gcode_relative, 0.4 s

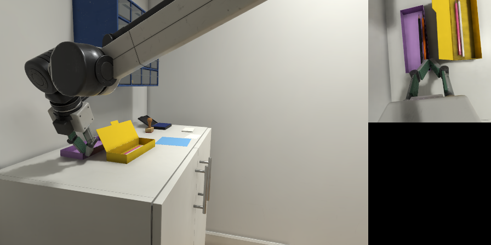R 945 -365 26, 9 -53 -84, -100 -2 -9, 1. Camera 555 190 219, 20 -96 -17, -98 -21 4

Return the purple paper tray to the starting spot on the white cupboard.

G91 G1 X0.1 Y-0.2 Z-0.8 A0.0 B0.0 C0.0 S0.0
